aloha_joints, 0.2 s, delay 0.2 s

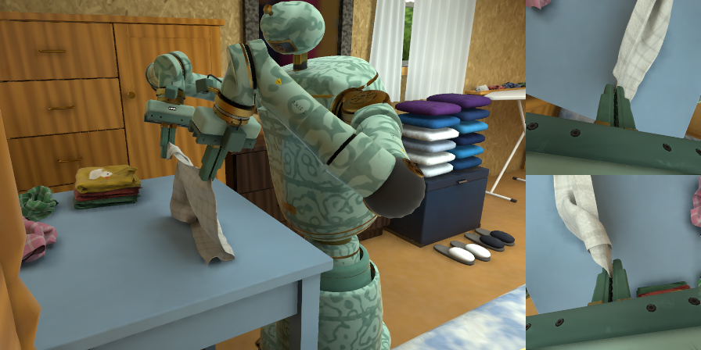R joints 118 29 -84 113 121 -96 27, 499 -34 976, 23 26 -94, 97 -8 22, 2. L joints 81 55 -35 118 138 -126 15, 500 234 997, 23 -37 -90, -97 -9 -21, 2. Torso joints 191. Base. Camera 748 876 1204, -47 -83 -30, -87 50 -1
[1.416, 0.959, -0.604, 2.054, 2.413, -2.199, 0.256, 0.02, 2.059, 0.514, -1.473, 1.966, 2.117, -1.670, 0.464, 0.02, 0.191, 0.000, 0.000, 0.000]

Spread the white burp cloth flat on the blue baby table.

[1.192, 1.039, -0.553, 2.218, 2.302, -2.087, 0.219, 0.00, 1.976, 0.534, -1.529, 2.106, 2.007, -1.608, 0.560, 0.02, 0.191, 0.000, 0.000, 0.000]
